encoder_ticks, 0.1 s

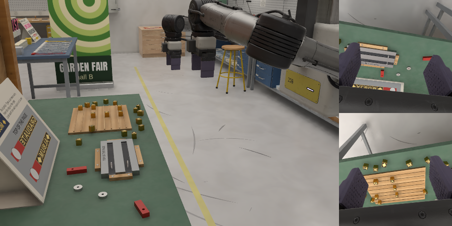R joints 107 72 -97 110 98 -98 38, 452 -409 252, 0 0 -100, 0 100 0, 92. L joints 108 21 -86 103 109 -96 84, 449 22 323, 0 0 -100, 0 100 0, 94. Torso joints 331. Base. Camera 746 1017 551, -18 -92 -34, -98 19 0
3269,2871,949,3298,3166,937,2477,92,3273,2286,1072,3219,3283,952,3000,94,331,0,0,2048

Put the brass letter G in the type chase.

3233,2921,938,3306,3131,970,2427,52,3273,2286,1072,3220,3283,952,3001,94,331,0,0,2048
